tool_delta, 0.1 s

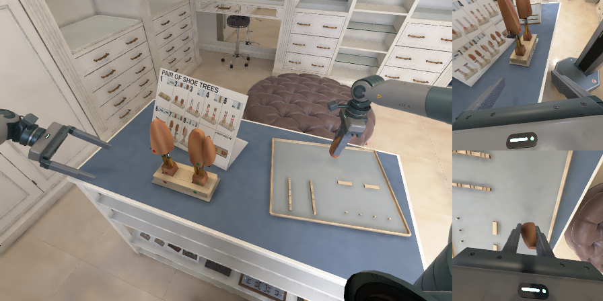R 429 598 586, 0 100 0, 19 0 98, 34. L -426 543 475, 79 62 2, 2 0 -100, 128. Base. Head -19 46. Camera 677, 0 72 69, 100 0 0

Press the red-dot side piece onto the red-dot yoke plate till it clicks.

R554484474500500502489 L500500500500500500500 B500500500
